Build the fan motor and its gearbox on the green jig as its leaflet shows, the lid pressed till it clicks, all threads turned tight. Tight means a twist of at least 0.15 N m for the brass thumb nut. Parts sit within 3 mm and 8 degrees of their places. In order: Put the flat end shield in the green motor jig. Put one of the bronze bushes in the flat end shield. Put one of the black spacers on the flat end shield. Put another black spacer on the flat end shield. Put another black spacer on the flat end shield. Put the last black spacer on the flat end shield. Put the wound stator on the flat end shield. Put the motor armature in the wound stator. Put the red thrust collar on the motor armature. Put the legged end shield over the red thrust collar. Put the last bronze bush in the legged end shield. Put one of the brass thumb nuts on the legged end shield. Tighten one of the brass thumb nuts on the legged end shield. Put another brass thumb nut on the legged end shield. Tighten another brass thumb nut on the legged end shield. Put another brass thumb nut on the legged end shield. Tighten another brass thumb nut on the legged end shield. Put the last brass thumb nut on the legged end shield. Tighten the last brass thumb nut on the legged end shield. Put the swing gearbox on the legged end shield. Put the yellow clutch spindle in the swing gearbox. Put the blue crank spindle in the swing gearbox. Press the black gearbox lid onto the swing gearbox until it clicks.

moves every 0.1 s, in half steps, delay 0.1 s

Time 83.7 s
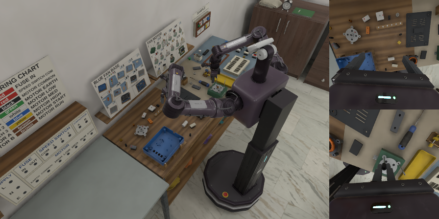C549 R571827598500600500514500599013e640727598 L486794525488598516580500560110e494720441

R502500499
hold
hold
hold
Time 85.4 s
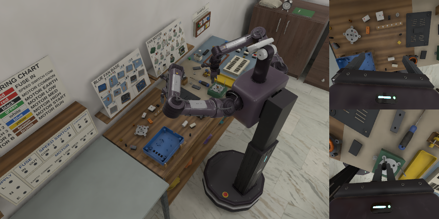C549 R571829599500600500514500599013e639729598 L486794525488598516580500560110e494720441

R502538499
R502546499
R502548499
R502546499
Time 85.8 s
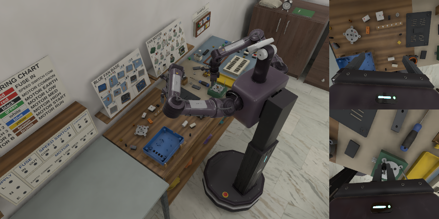C549 R571838599501600500514500599013e637734599 L486794526488598516580500560110e494720441

R503536498
R503524498
R503514500
R503508500e492504499
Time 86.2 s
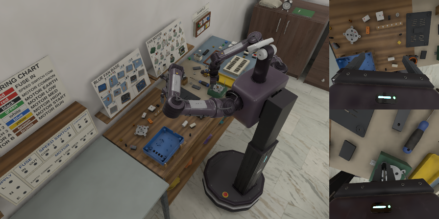C549 R571844599500600500514500599012e636737599 L485794526488598516580500560110e494720441

R502504499e490496497
R503502498e490500497
hold
hold
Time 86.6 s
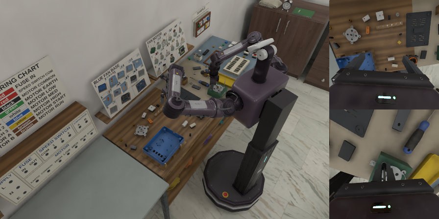C549 R571845599500600500514500599012e635737599 L485794525488598516580500560110e494720441

R503500500
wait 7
R502498499500500500510 L503500500500500500460
L504508509500500500460
L508520521501504502460
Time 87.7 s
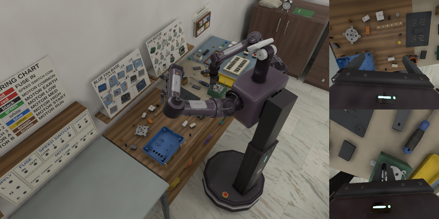C549 R571845599500600500514500599012e635737599 L486795526488598516580500560110e494720442

L509536537501512502500
L511550554504520502500
R503500500 L513558560505528504460e485514552
R503498500 L513558560507534503460e483532549
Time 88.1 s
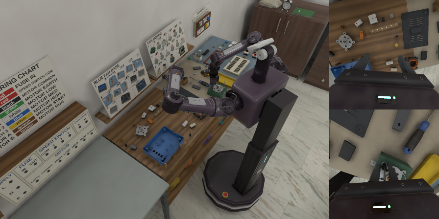C549 R571845599500600500514500599022e635737599 L487805537489597520588500548069e492721451

R504486499 L513558560507536503460e484536546
R503468498 L513556560508536504470
R504442499 L514556558510536503500
R508420501503500500500 L514558558508536501500
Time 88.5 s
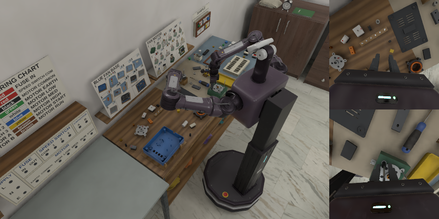C549 R571838599500600500514500599022e637733599 L490818550494596527597500522025e489727461

R513404508506500501500e525450494 L513562552508536501500
R520398515506500501500e530444491 L512566545508536501500
R530398525508500501500 L510572535507534500500e495548538
R543406536511500502500 L509574526506530501500
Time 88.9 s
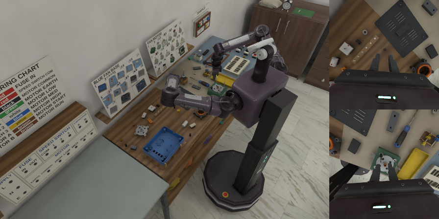C549 R576816602499600505514495599022e646722597 L492833561502595532600499496025e488734470

R555420547511500502500 L505568514506520501500
R564434555510500500500e563464485 L505554507503510500500
R574450563512500499500e562466480 L503540500
R579460566513500501500e569484483 L502524499
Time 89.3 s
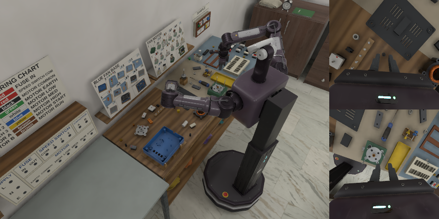C549 R589801614498599514514486598022e662714594 L493846563505594533599500486025e488741475

R583476569511500502500e572504488 L500512497
R584486570511500502500e569514490 L502502499
R584494573513500501500e565524491
R584496573513502501500e562534490
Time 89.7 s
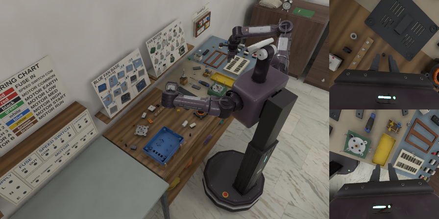C549 R605798628496598521514479597022e675715591 L493848563505594534599500486025e488742475

R584498570513502501500e560536487
R584496570513500501500e556534485
R580496568511500502500e550532484
R576500562510500500500e538532488
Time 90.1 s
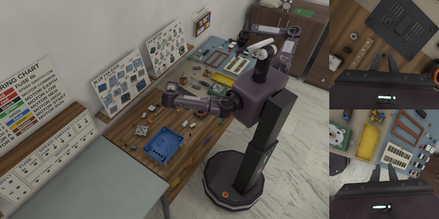C549 R624797643496595530515471595022e689723588 L493847563505594534599500486025e488742475

R559516549507500500500e527536493
R540530533e514534500
R522532517e504522502
R508524504e498512504
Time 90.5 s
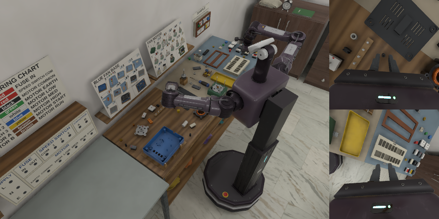C549 R636803654495594533515468594022e697732585 L493848563505594534599500486025e488742475

R500512497
hold
hold
hold
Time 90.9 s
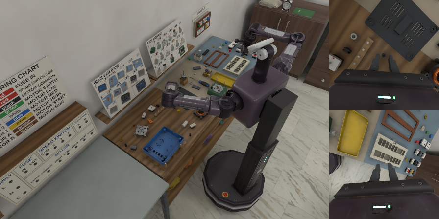C549 R636805654495594533515468593022e697734585 L493848563505594534599500486025e488742475

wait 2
R499496496
R498496494 L499498496
hold
R498498497
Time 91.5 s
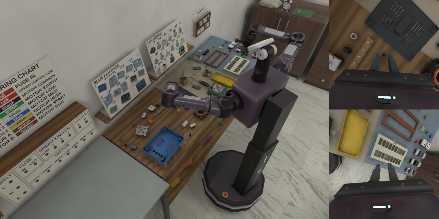C549 R636805653495594533515468593022e697733585 L493847563505594534599500486025e488742475

hold
hold
L502512499
L500528500
